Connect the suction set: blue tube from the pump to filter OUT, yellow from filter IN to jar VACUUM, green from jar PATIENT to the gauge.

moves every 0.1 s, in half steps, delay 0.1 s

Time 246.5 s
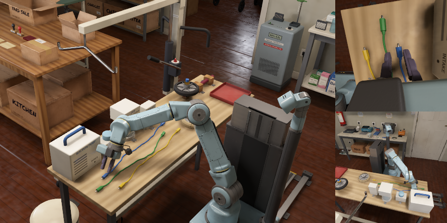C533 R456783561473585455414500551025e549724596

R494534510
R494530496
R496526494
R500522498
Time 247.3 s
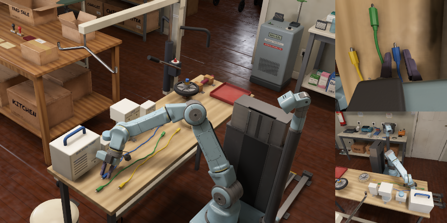C533 R455792562473585454414500551025e546726598

R500500500500500500475
hold
hold
hold
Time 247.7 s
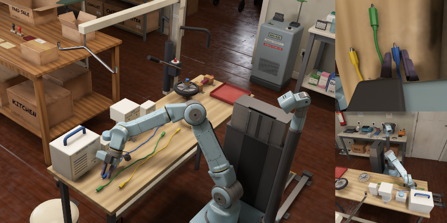C533 R455792562473584454414500551015e546726598

hold
hold
hold
hold
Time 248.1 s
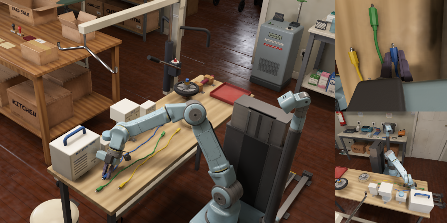C533 R455792562473584454414500551014e546726598

R502472500500504500500
R502444498502510500500
R500432500502528500500
R494436504500544500500
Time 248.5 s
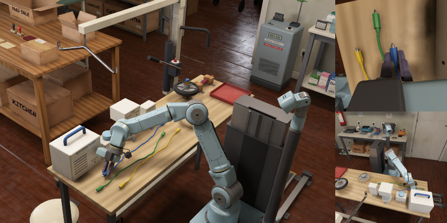C533 R455785562470585456417500556014e550723593

R492452506500550500500
R490472510502552500500
R488486510502554500500
R488494512500552500500
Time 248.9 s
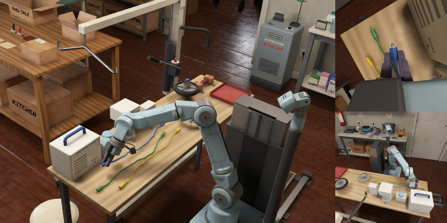C533 R453775564456585471445500583014e556718584

R488498512500552500500
R488500512502554500500
R488504512502554500500
R489506514500552500500
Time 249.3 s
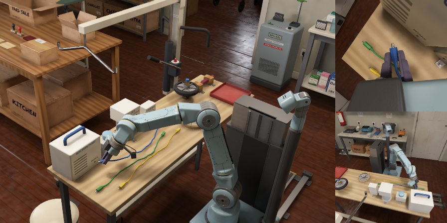C533 R451775567448585491482499598014e557717576

R489506514500552500500
R491506514500554500500
R491508514500554500500
R491508514500554498500e473510483
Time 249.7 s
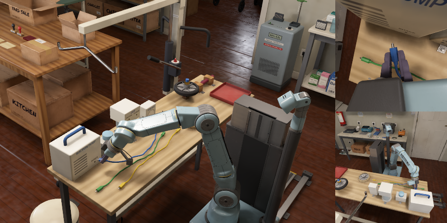C533 R448776570448584512522500598014e554718571

R492508512500546498500
R494506510500538500500
R496504506502530500500
R496504504502520500500
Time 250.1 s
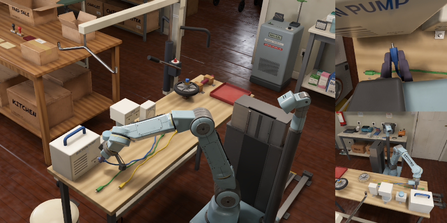C533 R447778573455585528552500585014e549720568

R498500502500510500500
hold
hold
hold
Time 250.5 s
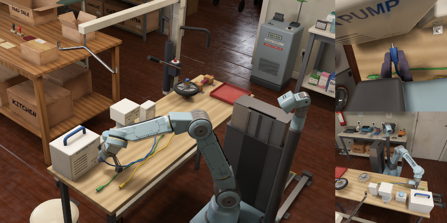C533 R446778573457585531558500582014e548720567

R498520506
R494540510
R488544512
R488536510
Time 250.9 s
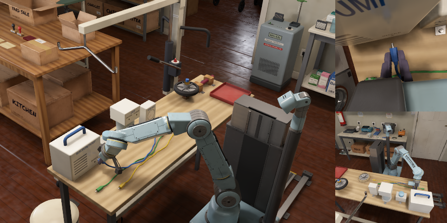C533 R445783574457585531558500582014e545721567

R488524510
R488512508
R488504508
R488502508
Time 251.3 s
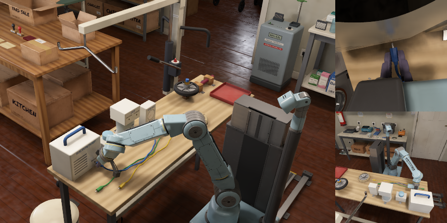C533 R443788577457585531558500582014e542723568

R486500508
R480500513
R477502517500500502500
R479504517
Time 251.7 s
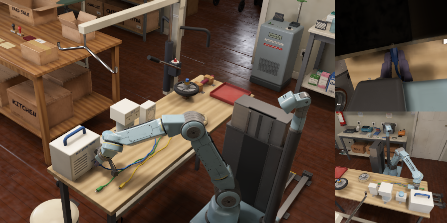C533 R441787578458585531558500581014e540724569

R483504515
R482504513
R486504510
R490504508
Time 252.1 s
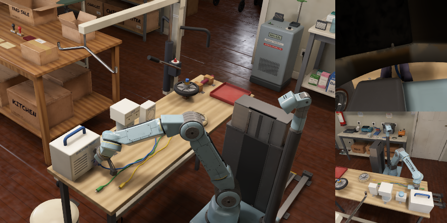C533 R441787578458585530559500581014e540724569

R494504506
R496504504
hold
hold
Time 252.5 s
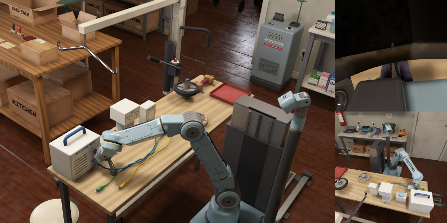C533 R441787578457585531558500581014e541724568

R500500500
hold
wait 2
R500500500500500500510
hold
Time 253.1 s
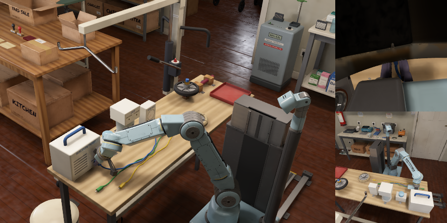C533 R441787578457585531558500581014e541724568

hold
hold
R504492498
R512472490
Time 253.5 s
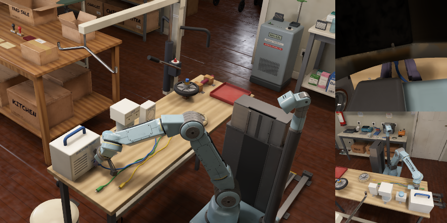C533 R441787578457585531558500581024e541724568

R530450489500504500500
R554436508500516500500
R573438537500528500500
R578456565502534500500
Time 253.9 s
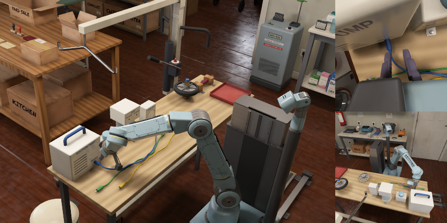C533 R452775580460585535567500574024e552718567

R579476585502538500500
R575492593500540498500
R576498599500540498500
R574504601500540500500
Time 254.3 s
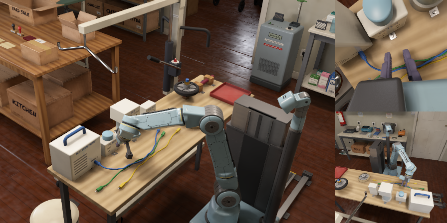C533 R469772600473585545585500552024e562715569

R570508598502540500500
R568512598502538498500
R568516600500538500500
R568518600500538500500
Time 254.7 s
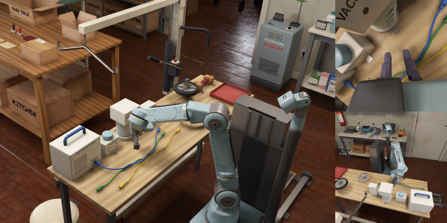C533 R484774622487585552597500525024e567714572

R566522598500538500500
R563526596500538500500
R561528592500536500500e489504526
R555528580500530500500
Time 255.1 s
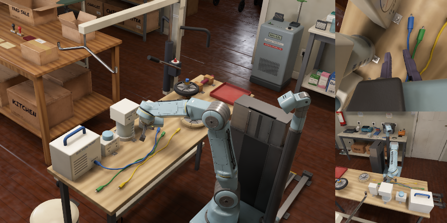C533 R498780643502585553600500496024e565714577

R542524561500524500500
R530518543500518500500
R519512527500510500500
R508506512
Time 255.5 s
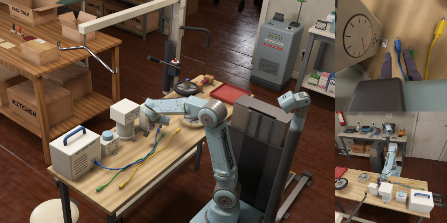C533 R505784653509585552599501483024e563715580

hold
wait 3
R502518504502502498500
R504536508
R504538510
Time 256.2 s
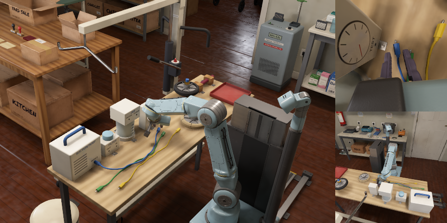C533 R506787654510584553598500482024e561716581

R504528508
R502518504
R500508500
hold
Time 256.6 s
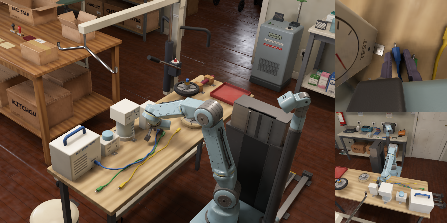C533 R506792656510584553598500482024e559717582

hold
R500500500500500500476
hold
hold
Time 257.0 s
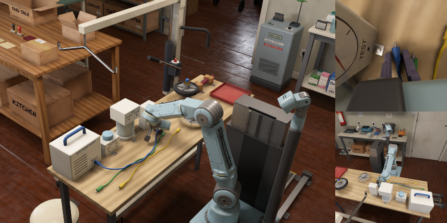C533 R506792656510584553598500482016e559717582

hold
hold
hold
hold
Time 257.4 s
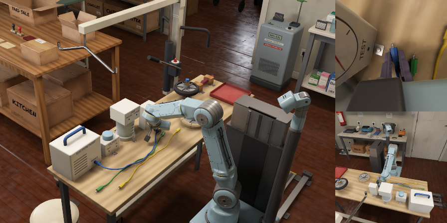C533 R506792656510584553598500482014e559717582

hold
R500472500
R498442498500498500500
R492414488500496500500
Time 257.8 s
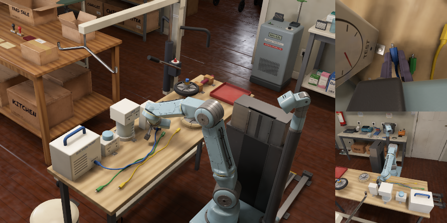C533 R506786655510584553598500482014e561716581

R481398479500492500500
R475394467500488500500
R467398459500484500500
R460406451500480500500
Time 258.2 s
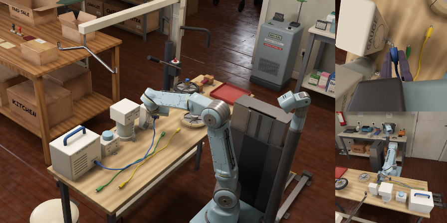C533 R501763648505584553600500491014e567714577

R454418442498472500500
R443452426500462500500
R433492414500454500500
R431526408500452500500
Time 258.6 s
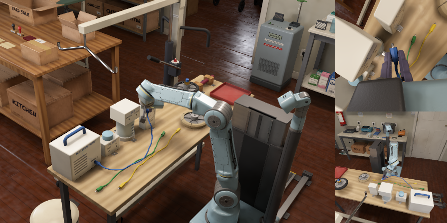C533 R491752635493585553599500514014e568714575

R435542412498454502500
R435550412498452502500
R437556414498454500500
R437560414500454500500
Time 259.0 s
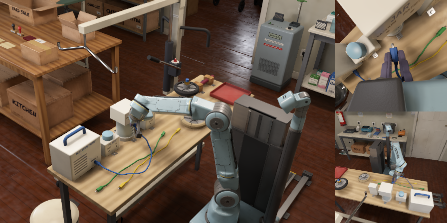C533 R474763613473585545586500551014e567714571

R439558418500456500500e478506501
R449550428498462500500
R458544441498468500500
R468532455498476502500
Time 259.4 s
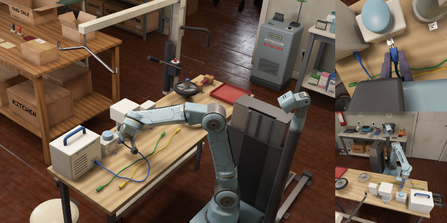C533 R463774597461585535567500574014e562715571

R479522471500484502500
R490510486500492500500
hold
hold
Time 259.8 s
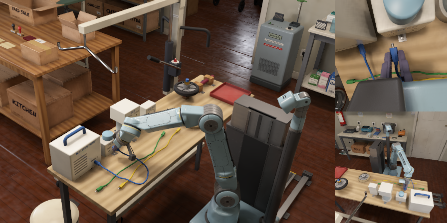C533 R460777593458585532561500579014e560716571

hold
R496520504
R492540508502502500500
R490546510
R490536508
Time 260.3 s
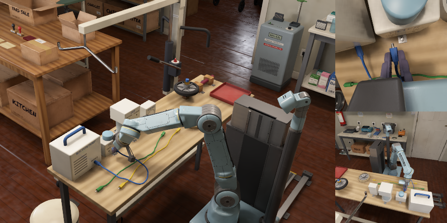C533 R459782594458585532561500579014e558716571

R488524508
R488512508500502502500
R488506510
R488502510500500500500
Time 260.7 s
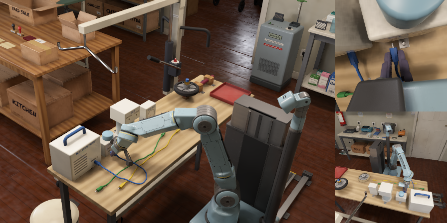C533 R456787596458584533562500578014e553718572

R488500510
R486498510
R481500515
R481502517
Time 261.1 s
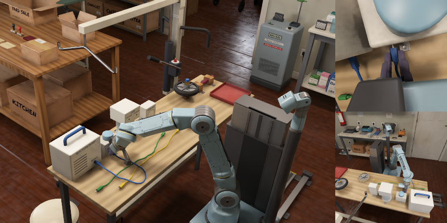C533 R455787597459585533562500578014e552719572

R477502519
R473502521
R479502519
R479502517
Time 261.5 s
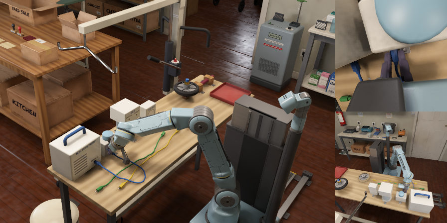C533 R454787598460586532563500578014e550719573

R484502513
R490502508
R494502506
R498502504
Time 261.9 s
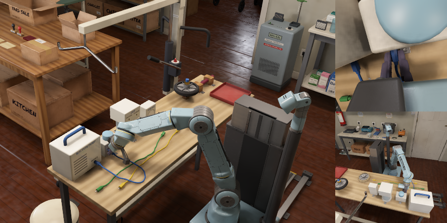C533 R454787598459585533562500578014e551719573

R498500502
hold
hold
R500500500
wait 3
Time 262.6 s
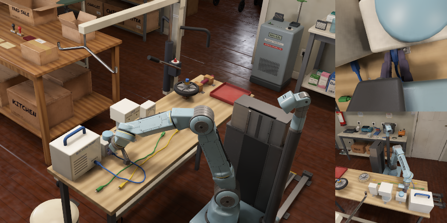C533 R454787598458584533562500578014e552719572

R500500500500500500510
hold
hold
hold
R504492496
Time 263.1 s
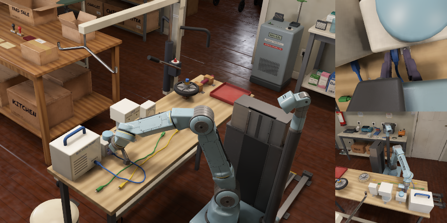C533 R453787598458584533562500579024e552719572

R512470488
R521450473500492500500
R530440455500476500500
R534444445500462500500
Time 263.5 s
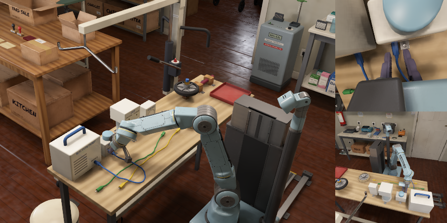C533 R457780594456584531558500581024e559716571

R530460445500452500500
R522480447500448500500
R518490451500448500500
R518496453500450500500
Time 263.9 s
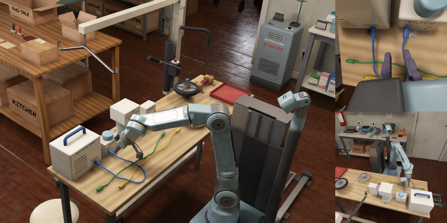C533 R463773582448584514526500597024e570713571

R516498457500450500500
R516502457500450500500
R516506457500450500500
R516510457500448498500
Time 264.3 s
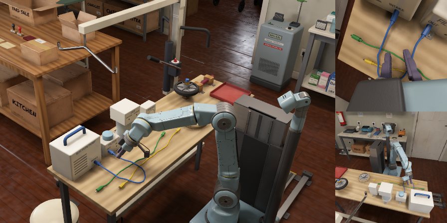C533 R466772573446584497493499600024e573712571

R515512459500448498500
R515512459498450500500
R517516459498450500500
R519520459500450500500
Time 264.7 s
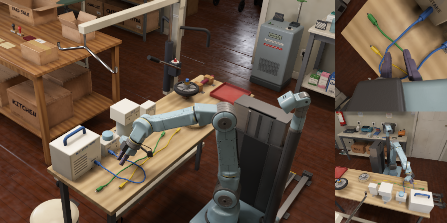C533 R470775563453585474452500588024e572713571

R519524461500448500500
R517524463500450500500
R513524468500458500500
R511522474500466500500
